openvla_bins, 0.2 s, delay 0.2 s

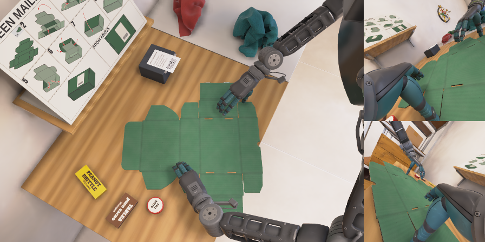R 198 -56 1235, -27 61 74, -73 38 -57, 96, tips 16 -15 122, 21 106 124, 4 106 125, -13 107 122. L 27 203 1123, -14 9 99, 47 88 -1, 96, tips 18 12 123, 21 -106 124, 4 -106 125, -13 -107 122. Base. Camera 1138, -4 -42 -91

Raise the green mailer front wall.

128 129 128 128 128 128 255 128 129 128 128 128 128 128 128 128 128 128 128 128 128 128 128 128 128 255 127 128 128 128 128 128 128 128 128 128 128 128 128 128 128
